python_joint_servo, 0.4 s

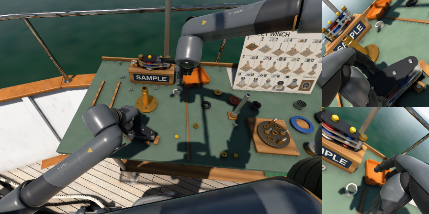R joints 104 66 -110 103 -113 61 -87, 581 -187 164, 0 0 -100, 91 -42 0, 71, tips 17 -13 122, 29 105 124, 6 44 75, -13 40 67. L joints 12 40 -48 133 16 -75 35, 432 49 70, -2 0 -100, -85 52 2, 52, tips 17 -12 124, 26 -78 125, 6 -81 125, -13 -42 57. Torso joints 713. Base. Head -10 54. Camera 122 -13 608, 58 -10 -81, -17 -99 0
right.servo_j([1.811, 1.151, -1.917, 1.806, -1.974, 1.068, -1.521])
right.gripper.move(0.071)
right.move_thumb(0.017, -0.013, 0.122)
right.move_index(0.029, 0.105, 0.124)
right.move_middle(0.006, 0.044, 0.075)
right.move_ring(-0.013, 0.040, 0.067)
left.servo_j([0.218, 0.701, -0.846, 2.315, 0.284, -1.303, 0.613])
left.gripper.move(0.052)
left.move_thumb(0.017, -0.012, 0.124)
left.move_index(0.026, -0.078, 0.125)
left.move_middle(0.006, -0.081, 0.125)
left.move_ring(-0.013, -0.042, 0.057)
torso.move(0.713)
base.move(0.000, 0.000, 0.000)
head.move(-0.173, 0.942)

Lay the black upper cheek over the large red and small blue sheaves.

right.move_middle(0.006, 0.044, 0.076)
left.servo_j([0.214, 0.697, -0.853, 2.302, 0.275, -1.291, 0.612])
left.gripper.move(0.037)
left.move_thumb(0.018, -0.032, 0.121)
left.move_index(0.025, -0.069, 0.123)
left.move_middle(0.006, -0.071, 0.123)
left.move_ring(-0.013, -0.041, 0.057)
